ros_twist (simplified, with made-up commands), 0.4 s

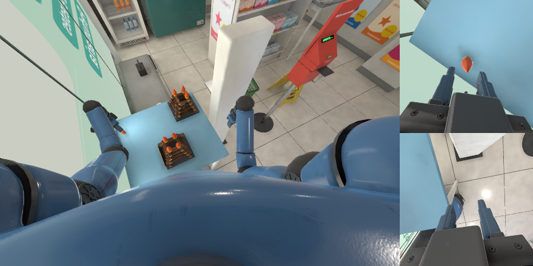R 455 -247 152, 10 -1 -99, 34 -94 4, 42. L 539 483 83, 0 0 -100, -64 -77 1, 42. Base. Camera 91 -6 860, 41 -5 -91, -11 -99 0

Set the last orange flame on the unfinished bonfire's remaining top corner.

right_twist: {linear: {x: 0.000, y: 0.000, z: 0.000}, angular: {x: 0.00, y: 0.00, z: 0.00}}
right_gripper: {position: 0.042}
left_twist: {linear: {x: 0.002, y: -0.003, z: -0.092}, angular: {x: 0.01, y: -0.01, z: 0.00}}
left_gripper: {position: 0.042}
cmd_vel: {linear: {x: 0.000, y: 0.000}, angular: {z: 0.000}}
